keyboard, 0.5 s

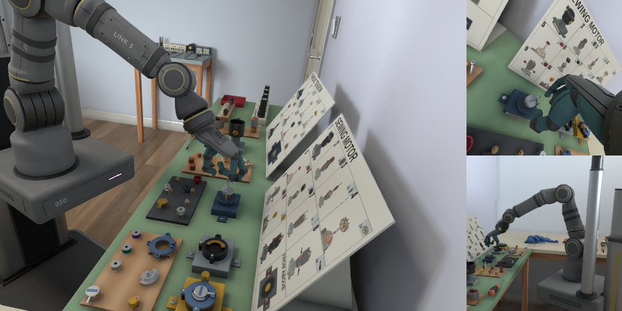R 7 337 553, 0 100 0, 89 0 -45, 19, tips 14 18 90, 14 61 91, 5 37 62. Base. Camera 411, 4 45 89, 100 -9 0

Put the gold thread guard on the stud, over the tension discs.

> a88 f43 s15 q1
